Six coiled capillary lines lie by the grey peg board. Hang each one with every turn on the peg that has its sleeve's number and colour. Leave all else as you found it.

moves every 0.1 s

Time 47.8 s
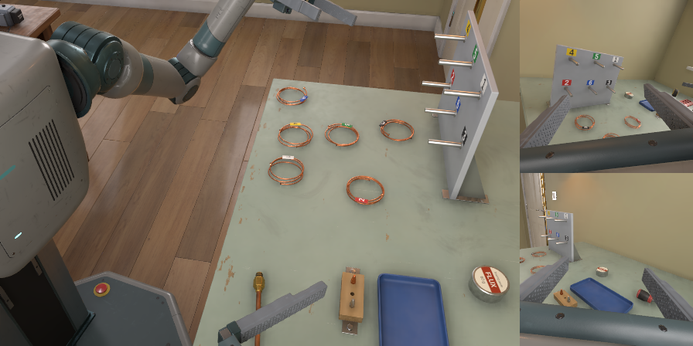C544 R529627317583507555554506416128e427693280 L542617493566507426434460437128e444676525

R499499499 L499499499
L497502495502501500500
L494506488506503501495
L489513477511507502500
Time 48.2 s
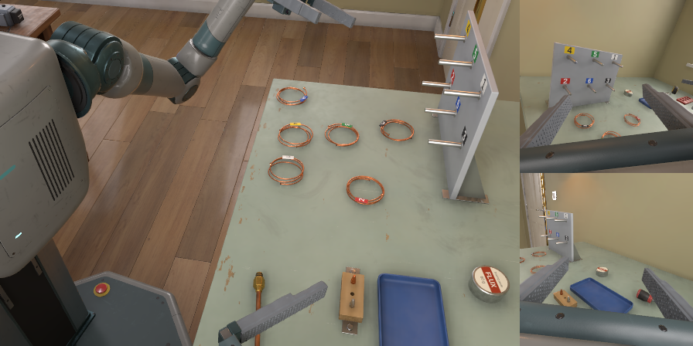C544 R529627317583507555554506416128e427693280 L541619492565510425433462437123e444676525

L485520466516510502496
R498499500 L482526458519512503500
L480529454521513503496
L479529453522514504500
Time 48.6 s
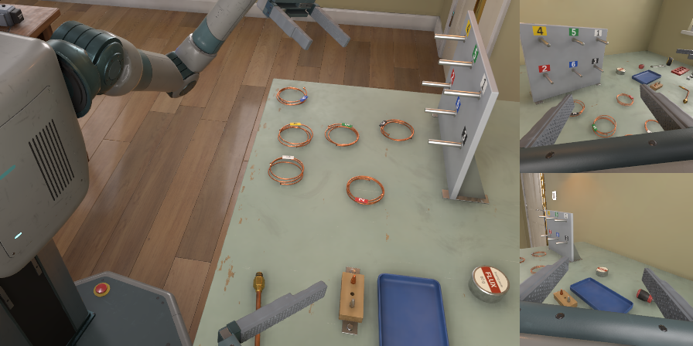C544 R529627317583507555554506416128e427693280 L536627479555527421426473439115e443673527

L478530454522514504496
L479529455522514504500
L479530455522514504497
L479529455522515503500
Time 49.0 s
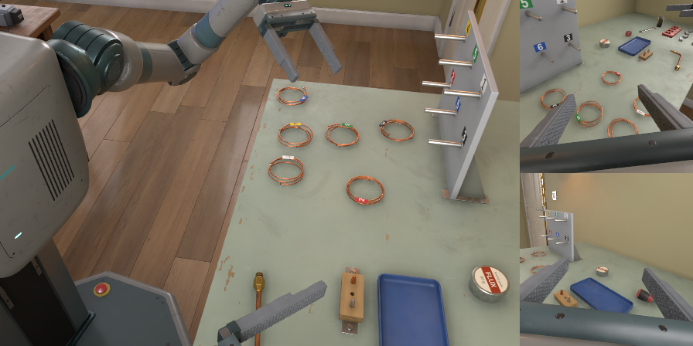C544 R529627317583507555554506416128e427693280 L530635466543546422419482444108e444666531

L479529456522515503496
R499499499 L479529456523514503500
L479529457523514504496
L479529457522514504500
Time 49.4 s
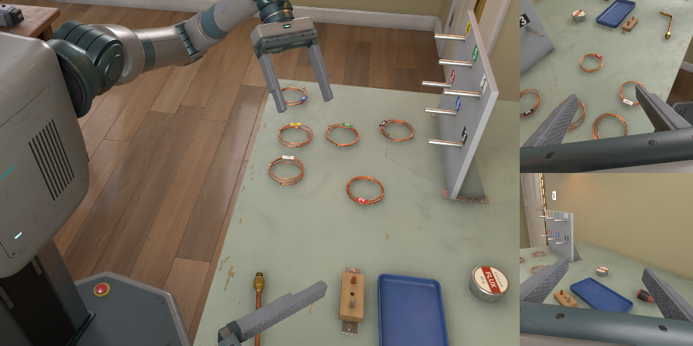C544 R529627317583507555554506416128e427693280 L523646451528568432411493456100e450654536

L479528458522514504497
L480526461520513503500
L481523464519512503500
L483521468517511503500
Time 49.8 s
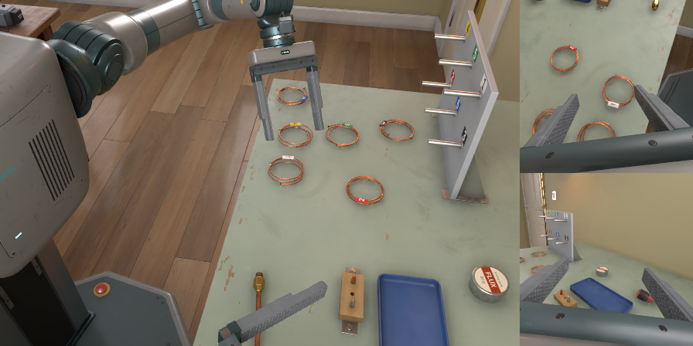C544 R529627317584507555554506416128e427693280 L517655438517583446405498468097e460632540

L485518473515509502500
L487516477512508502500e528391486
L491511484508506501497e520416485
L494505490504503501497e513448487
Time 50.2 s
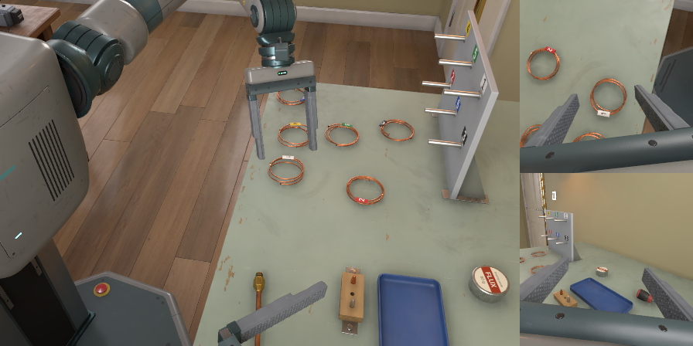C544 R529627317584507555554506416128e427693280 L514660431511590457403500476094e469599538

L497501496501501500497
hold
hold
hold
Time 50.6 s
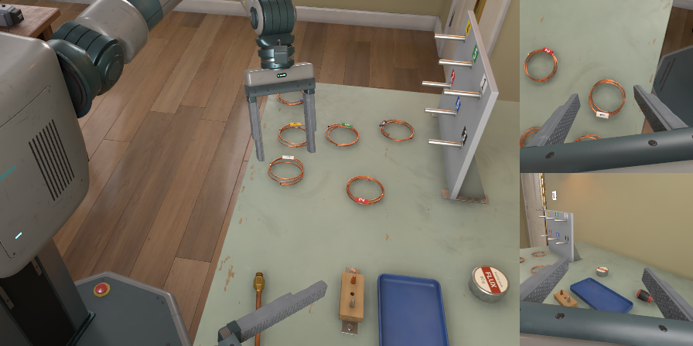C544 R529627317583507555554506416128e427693280 L513660431510590457403500477094e470595536

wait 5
L498498499
hold
hold
hold
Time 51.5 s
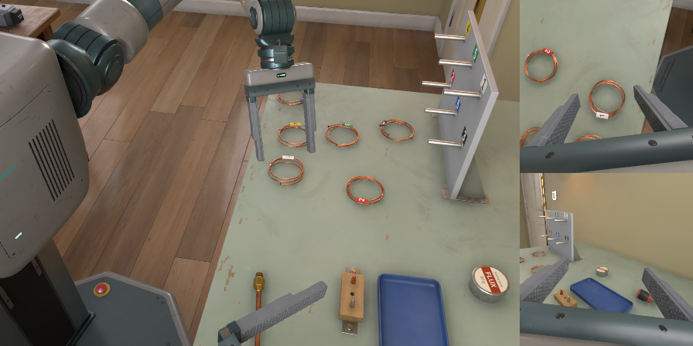C544 R529627317583507555554506416128e427693280 L513660431510590457403500477094e470594536

L500505498500497500500
L501513496500495500500
L501522495501494500500
L501526496501495500500
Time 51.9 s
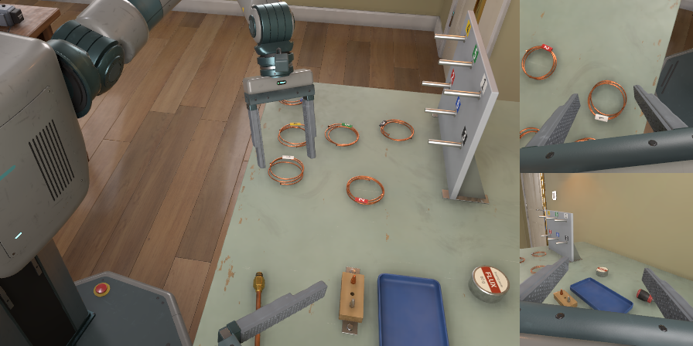C544 R529627317583507555554506416128e427693280 L514665430512590458404500472094e471593535

L500523497
L499517499
L499510499
hold
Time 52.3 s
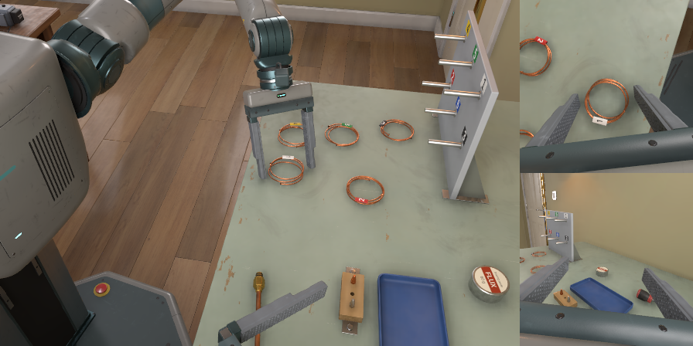C544 R529627317583507555554506416128e427693280 L514670429513590459405500470094e474591534

hold
L499499500500500500474
hold
hold
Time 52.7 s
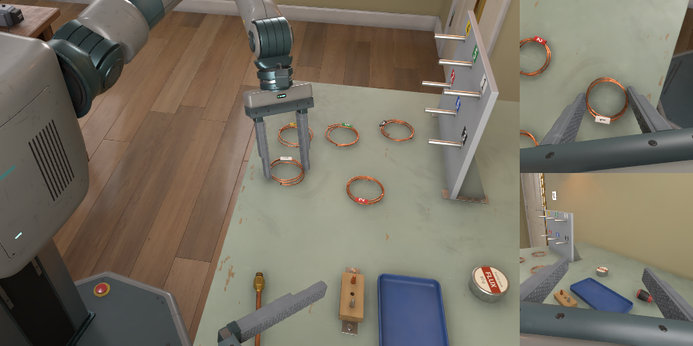C544 R529627317583507555554506416128e427693280 L514670429513590459404500470071e474591534

hold
hold
L499499500500500500496
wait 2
L499489499497500499500
L501479497494500498500
L507466492488500496500
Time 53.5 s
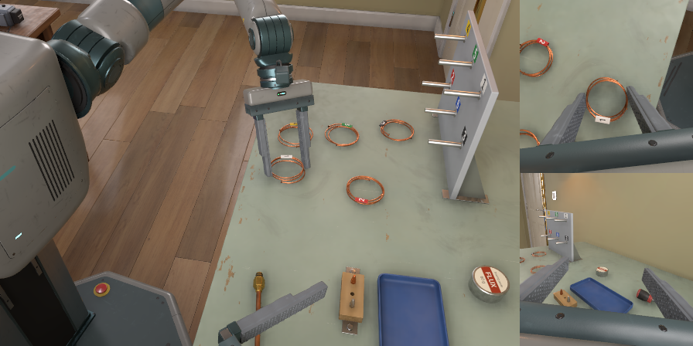C544 R529627317583507555554506416128e427693280 L514668429513589456405500470071e472595536

L516460486483500494500
L527463479478500493500
L535469474476500492500
L541475471475501492500
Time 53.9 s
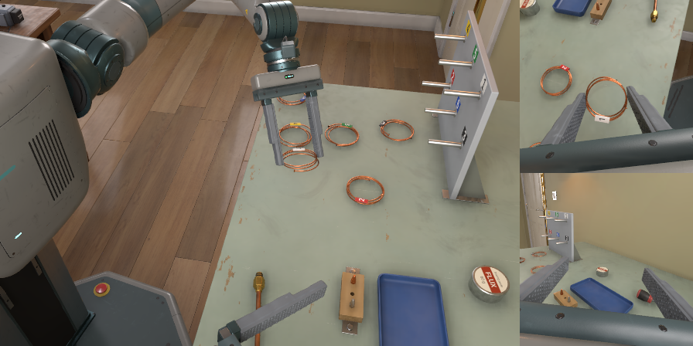C544 R529627317583507555554506416128e427693280 L521657424518577439404499471071e468606539

L543477470474501492500
L545477471474500491500
L546477473474499491500
L545476477476496491500
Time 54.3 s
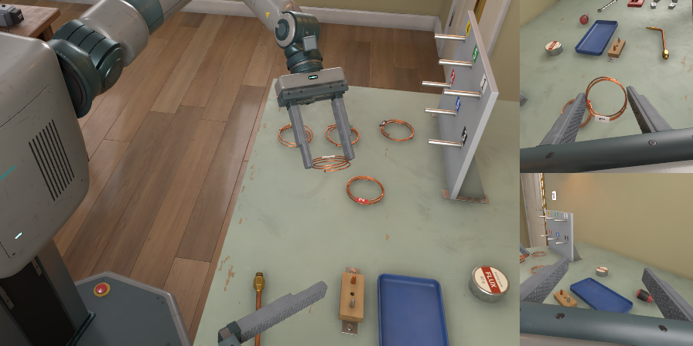C544 R529627317583507555554506416128e427693279 L535650414522556420404499473071e471600537

L544475482478494491500
L543473488480489491500e513504493
L542471494482485492500
L538471499485482493500
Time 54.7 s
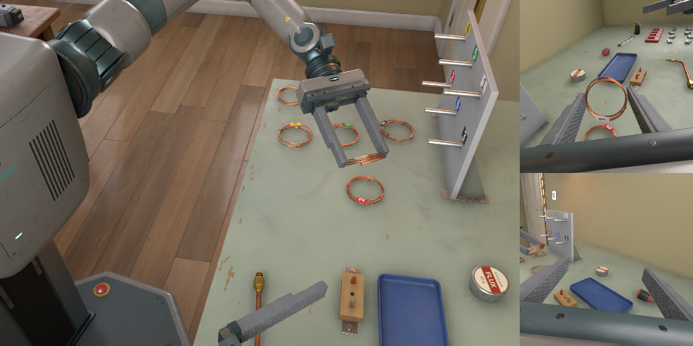C544 R529627317583507555554506416128e427693280 L549642409534534412407500464071e476601534

L530473504489481494500
L524474507492480495500
L520474512495479496500e501463493
L518474516497476498500e501453490
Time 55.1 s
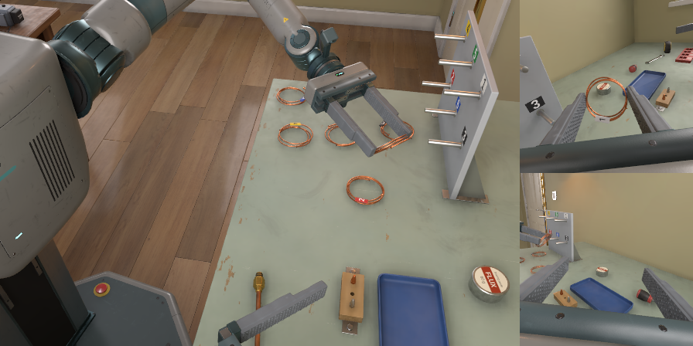C544 R529627317583507555554506416128e427693279 L558634410553522418416500445071e476595533

L516475521498474499500e500447488
L515476524500473500500e502443482
L513476526500473500500e503443478
L513476526501473500500e506444473
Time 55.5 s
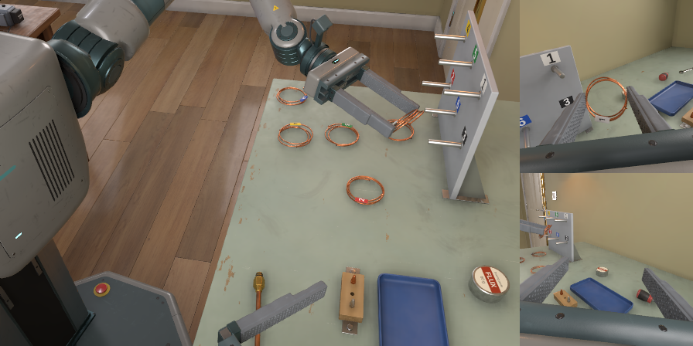C544 R529627317583507555554506416128e427693280 L563628416571521433432499427071e476579529

L512476526501473500500
L511477525501473500500
L508479521500476500500
L506483516500481500500
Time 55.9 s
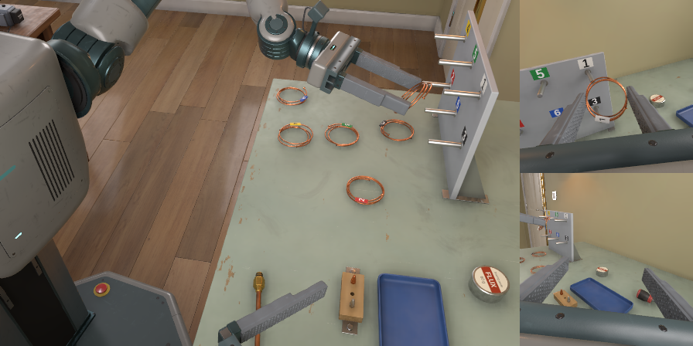C544 R529627317583507555554506416128e427693280 L568620425589521459458500409070e478563520

L503489510500488499500
hold
L499497502500497500500
L499498500500499500500
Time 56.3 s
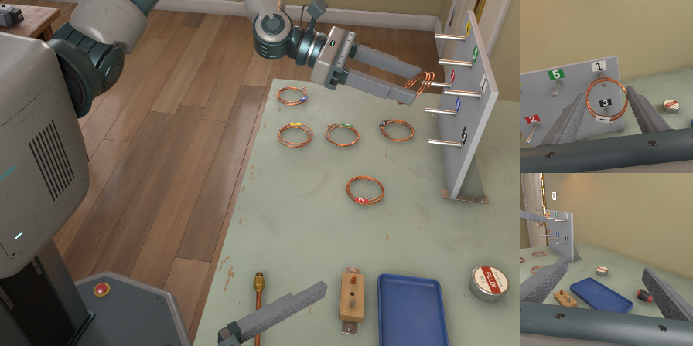C544 R529627317583507555554506416128e427693280 L569617428593521469468500405070e479558516

hold
L499498499
hold
hold
L507499498500500498500
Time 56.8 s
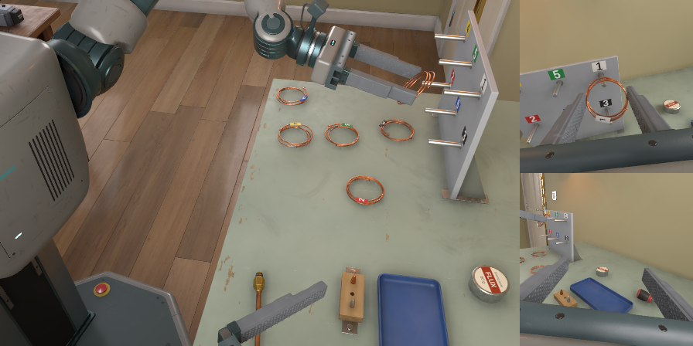C544 R529627317583507555554506416128e427693280 L569617428593521469469500405070e479558515

L516500497499500496500
L530502494498500493500
L539504493497500490500
L540508493497501489500
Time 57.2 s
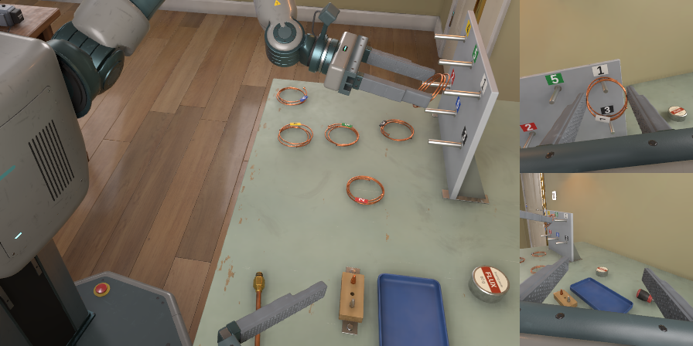C544 R529627317584507555554506416128e427693279 L577618426594515469469500405070e485562513

L535511494497501489500
L524512495497501491500
L513511497498500494515
hold
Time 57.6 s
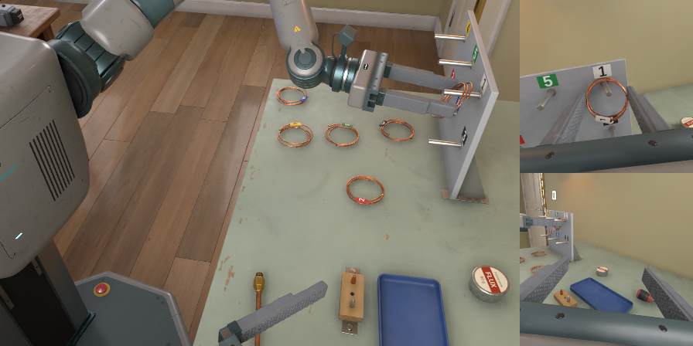C544 R529627317583507555554506416128e427693280 L586622425595505468468500405079e494570510

hold
L499500499
hold
hold
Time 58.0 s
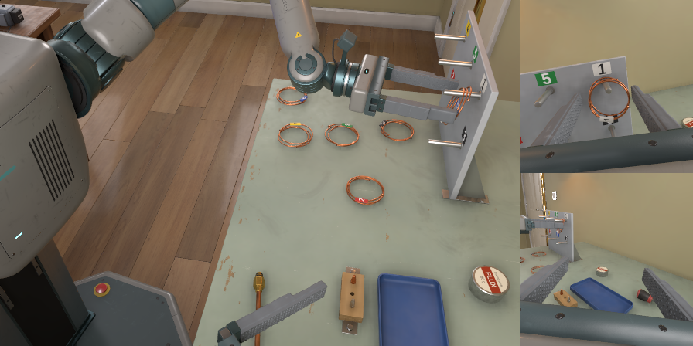C544 R529627317583507555554506416128e427693280 L587623425595504469469500405085e495571510

hold
hold
hold
hold
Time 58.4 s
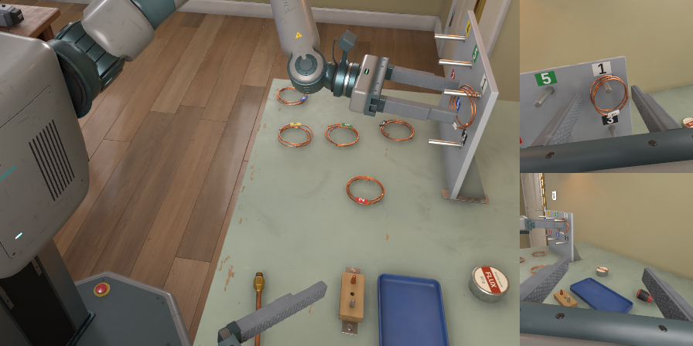C544 R529627317583507555554506416128e427693280 L587623424595504468468500405085e495571510

hold
hold
L489498501500500502500
L478498503501500505500
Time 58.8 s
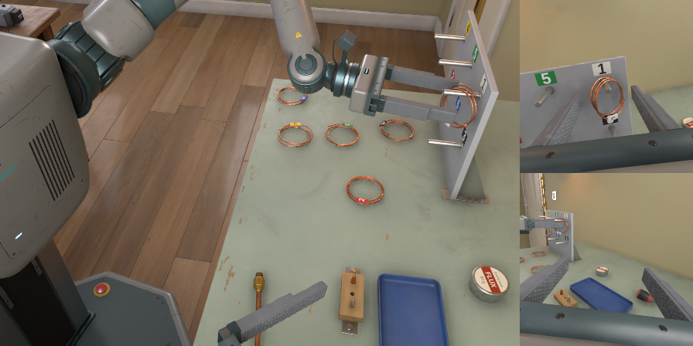C544 R529627317583507555554506416128e427693280 L586623425595504468468500405085e495571510

L462500505502500510500
L452503505503500514500
L454512502504499519500
L461521497505498522503
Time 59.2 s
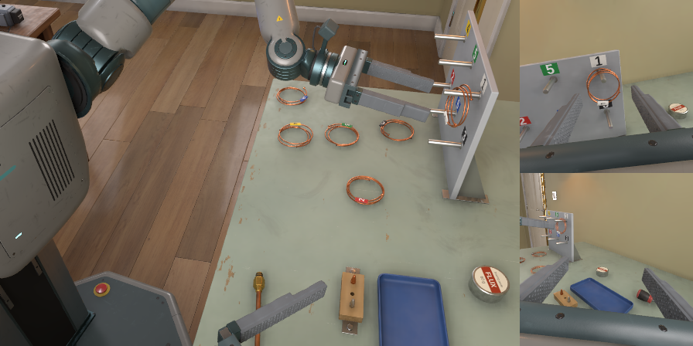C544 R529627317583507555554506416128e427693280 L576624426594514469468499405085e487566514

L470529493506497523500
L475533490507497524500
L478535490507496524500
L478535490507496524503e507463457
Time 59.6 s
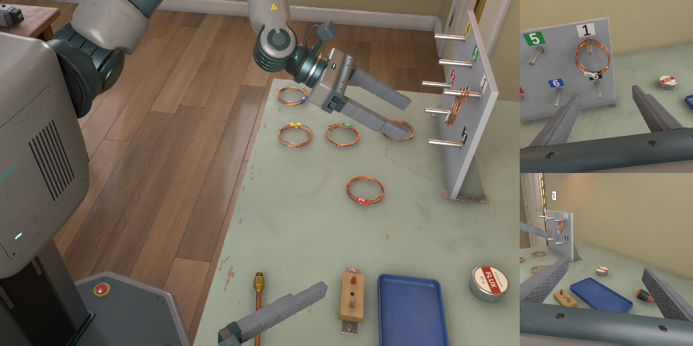C544 R529627317583507555554506416128e427693280 L566634424587542474472498404088e486552505

L478535489507496524500e509471460
L478534489506497525500e508478464
L478534489506497525500e510481464
L477533489506497524503e511484463
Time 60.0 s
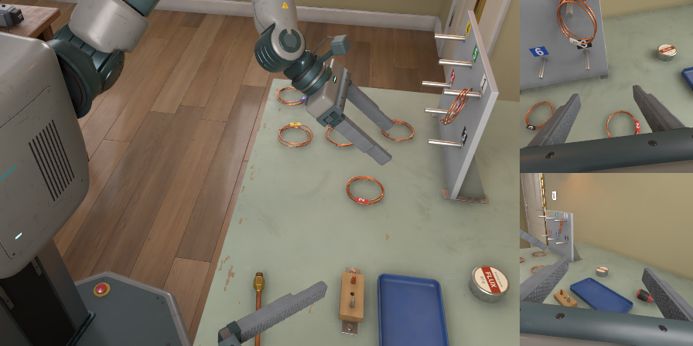C544 R529627317583507555554506416128e427693280 L559646421574565481477498403091e488544493

L476533489507497524500e513486461
L477532489506497523500e514490461
L480527490505497521500e513493466
L483521492504498517500e512497473
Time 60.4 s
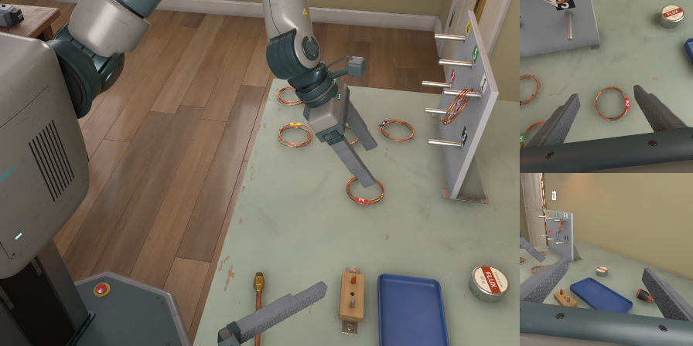C544 R529627317584507555554506416128e427693280 L552656418556582489480500402094e492541482

L489513495
hold
hold
L498499500500500501500
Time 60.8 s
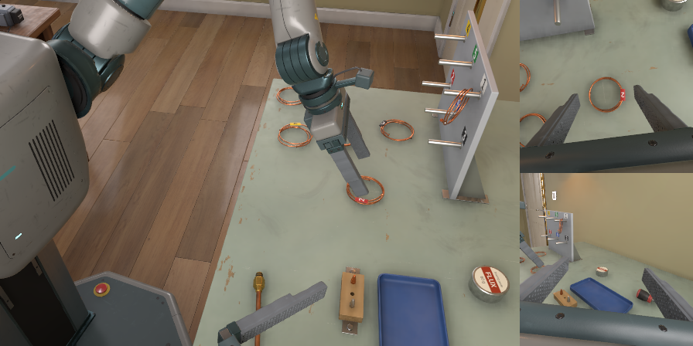C544 R529627317583507555554506416128e427693280 L550660417548587491481500402094e494540478

hold
hold
hold
L502507499e510513504
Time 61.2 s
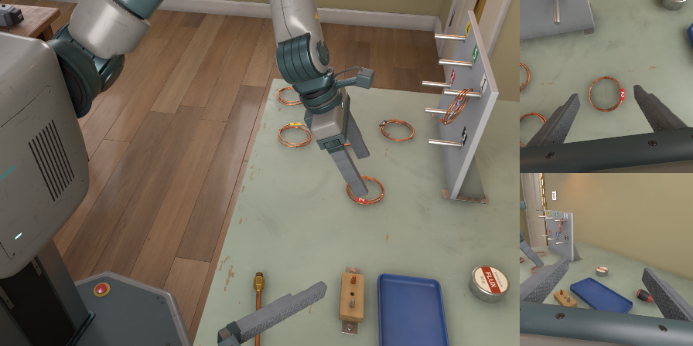C544 R529627317583507555554506416128e427693280 L550659416547588491481500402094e494540478

L506515498e518525509
L509523498e525536513
L511526499e526540514
L510523499e522537512
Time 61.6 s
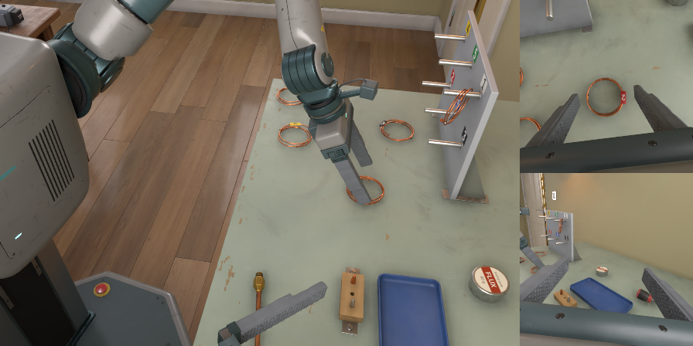C544 R529627317583507555554506416128e427693280 L552665416547588491481500402094e500549481

L507518499e516530510
Le510519506
hold
hold
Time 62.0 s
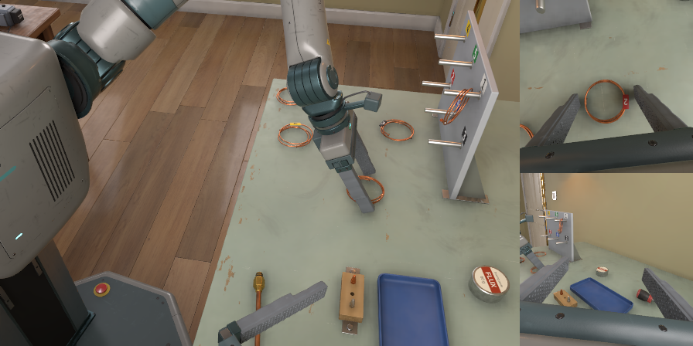C544 R529627317583507555554506416128e427693279 L554670416547588491481500402094e504556484

L499500500500500500475
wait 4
L499499500500500500496
hold
hold
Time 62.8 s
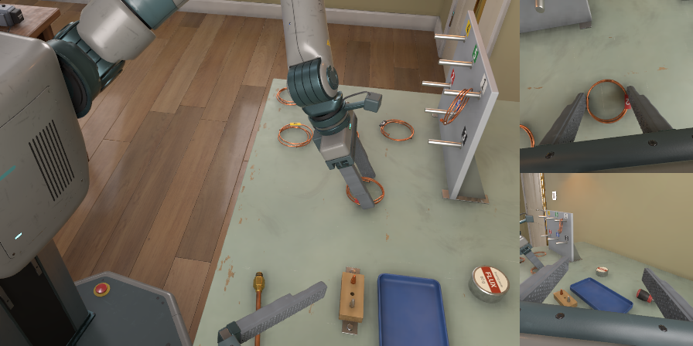C544 R529627317583507555554506416128e427693280 L554670416547588491481500402072e504556484

L500486500499500496500e497507514
L502473503499500492500e492508524
L508463517497500486500e482512542
L514460534497500481500e473518557
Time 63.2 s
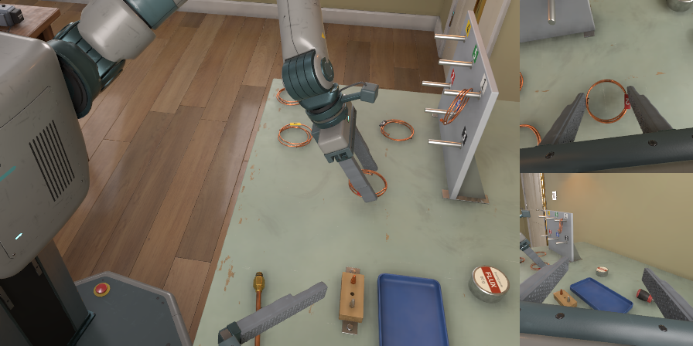C544 R529627317583507555554506416128e427693280 L555664417553584490481500402072e501558491

L520466551496500478500
L523473563496499477500
L524478569496499477500e451561583
L523481569496499478500e446573579
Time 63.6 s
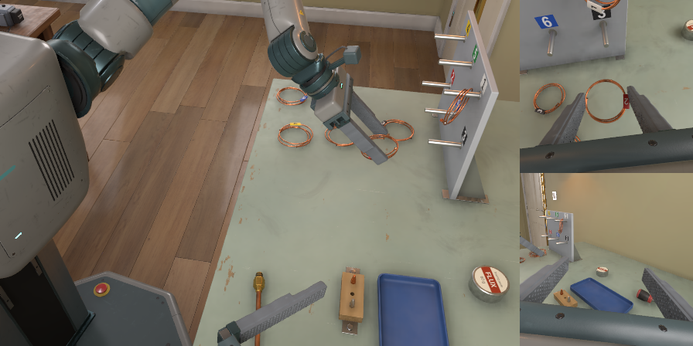C544 R529627317583507555554506416128e427693280 L563655435571569486481500402072e489570515

L518485557497499482500e452570563
L514489544498499486500
L511491533499499489500
L509492528499500490500
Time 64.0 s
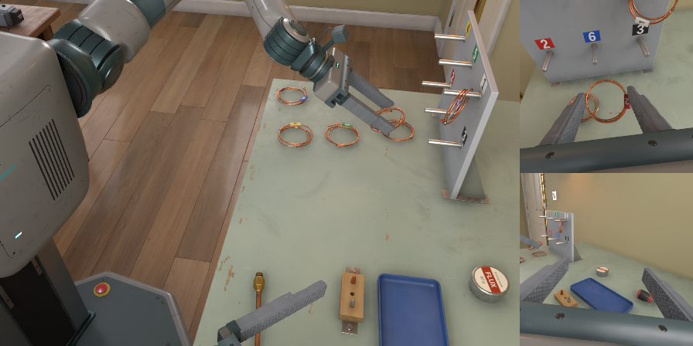C544 R529627317583507555554506416128e427693279 L568651451582555484482499402072e474591533

L508492526499500491500
L508492526499500491500e470599518
L509492528498500490500e469604509
L510492532498500490500
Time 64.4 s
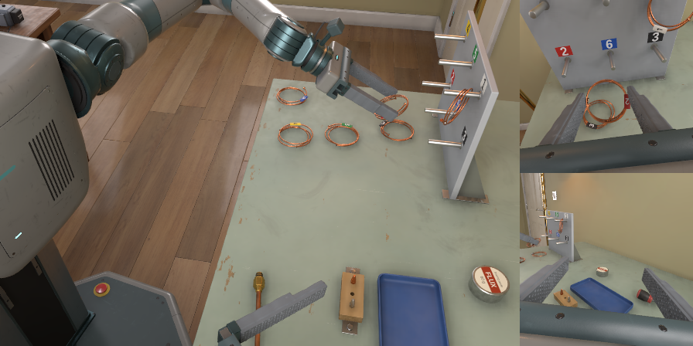C544 R529627317583507555554506416128e427693279 L572649459587547483481500402072e465619540

L510491537498499489500
L510489540498499488500
L511488542498499487500
L510489539498499488500
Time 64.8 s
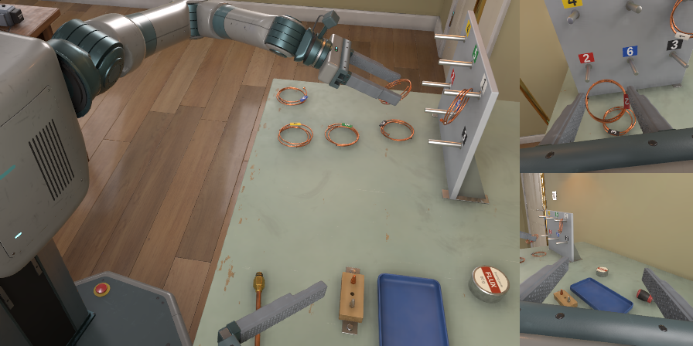C544 R529627317583507555554506416128e427693279 L575646470592536482481499402072e454640540

L507491527499499491500
hold
hold
hold
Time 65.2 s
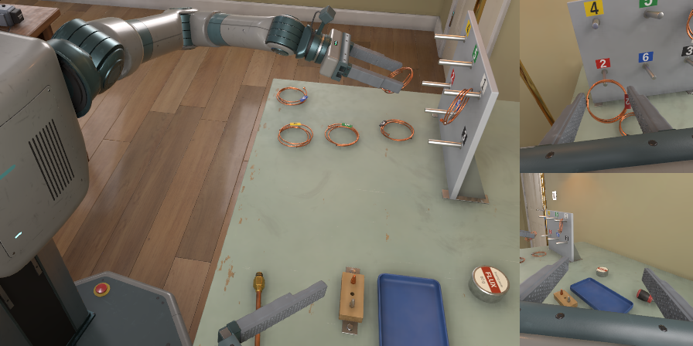C544 R529627317583507555554506416128e427693280 L578644477594529482482500402072e449646540

L499499500
hold
L502499499500500499500
L509500498500500498500
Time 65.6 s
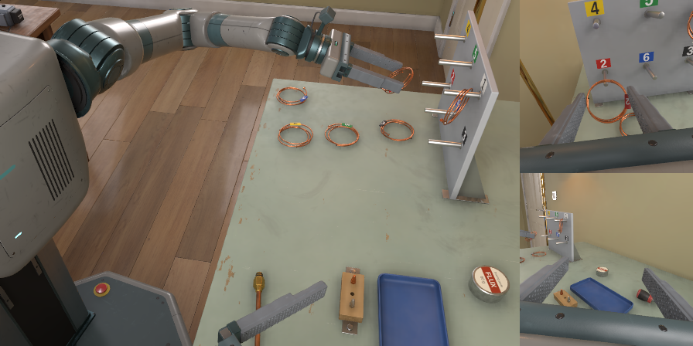C544 R529627317583507555554506416128e427693280 L578644477594528483482500402072e449646540

L521500496499500495500
L533501494499500492500e524509489
L540504493498500490500
L539507493498500489500
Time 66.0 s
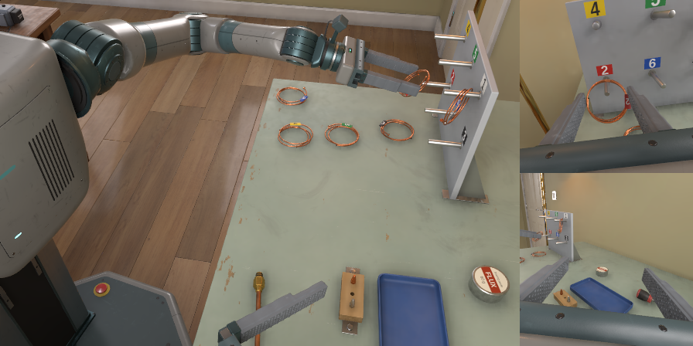C544 R529627317584507555554506416128e427693280 L588646476596521483482500402072e455648537

L531510493498501490500
L519511494499501492500
L509509496500501495515
L503505498
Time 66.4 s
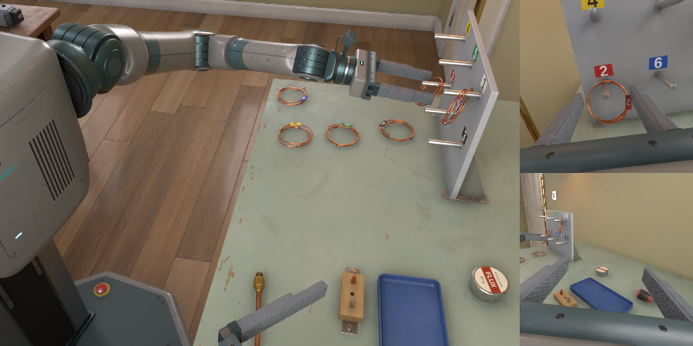C544 R529627317583507555554506416128e427693279 L595649474597513482481500402087e459657532

L500502499500500499500
L499500499
hold
hold
